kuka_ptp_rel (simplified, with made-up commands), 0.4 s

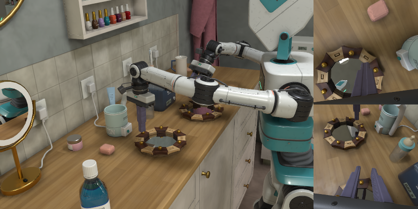R joints 89 61 -72 126 -94 67 21, 470 -130 134, 45 46 -77, 71 -70 0, 29. L joints 100 8 -95 38 -83 95 -95, 628 138 76, 2 1 -100, 82 -58 1, 0. Torso joints 395. Base. Camera 276 1338 715, 21 -90 -39, -98 -21 -5

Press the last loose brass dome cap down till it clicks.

L: PTP_REL {A1 -0.26, A2 -2.90, A3 0.43, A4 -2.79, A5 -0.55, A6 -0.25, A7 -15.83}
